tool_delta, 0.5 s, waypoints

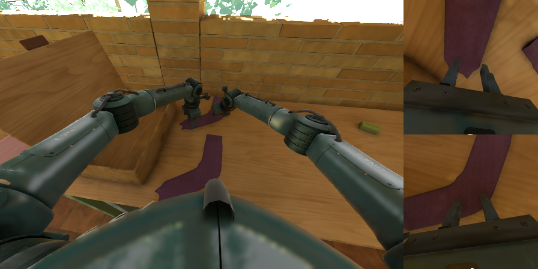R 91 481 592, -19 82 54, 94 -1 35, 40. L -55 482 521, -10 99 9, 37 12 -92, 42. Base. Head 5 48. Camera 519, 0 74 67, 100 0 0

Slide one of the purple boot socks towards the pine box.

R490500518500500500500 L501503521 E499500
